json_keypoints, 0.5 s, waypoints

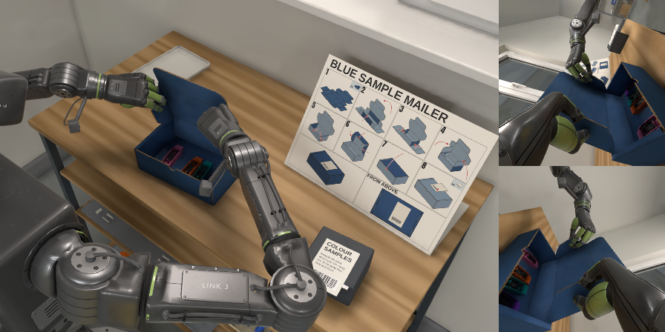R 534 -92 166, 63 33 -70, 2 90 44, 0, tips 15 32 123, 23 45 124, 6 45 123, -10 43 56, -22 42 51. L 518 81 163, 69 -22 -69, -14 89 -43, 0, tips 14 -33 123, 22 -44 123, 6 -46 123, -10 -42 56, -22 -42 51. Base. Camera -131 -680 999, 54 41 -73, 60 -80 0
{"right": {"points": [458.9, -131.6, 250.6, 534.2, -101.3, 161.6, 534.6, -83.3, 170.3], "thumb": [15.3, 32.4, 122.8], "index": [22.7, 45.1, 123.5], "middle": [5.7, 44.8, 122.8], "ring": [-9.9, 43.3, 55.6], "little": [-21.6, 41.7, 51.0]}, "left": {"points": [435.5, 107.8, 245.4, 516.8, 89.8, 158.4, 519.6, 72.0, 167.0], "thumb": [13.7, -32.5, 122.8], "index": [22.2, -43.9, 123.4], "middle": [6.0, -46.1, 123.0], "ring": [-9.8, -42.2, 56.1], "little": [-21.9, -41.9, 51.1]}, "base": [0.0, 0.0, 0.000]}

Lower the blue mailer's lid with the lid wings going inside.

{"right": {"points": [411.7, -147.7, 189.3, 507.0, -105.2, 129.1, 502.8, -87.8, 138.0], "thumb": [20.2, 70.7, 102.6], "index": [17.0, 27.0, 112.5], "middle": [3.7, 29.0, 110.9], "ring": [-10.1, 43.6, 55.3], "little": [-21.3, 41.6, 51.0]}, "left": {"points": [391.9, 121.3, 188.0, 493.4, 90.0, 131.2, 490.7, 72.1, 139.7], "thumb": [21.5, -71.5, 102.5], "index": [15.8, -26.0, 112.7], "middle": [3.3, -28.7, 110.6], "ring": [-9.9, -42.4, 55.8], "little": [-21.6, -41.9, 51.2]}, "base": [-0.2, -0.1, 0.000]}
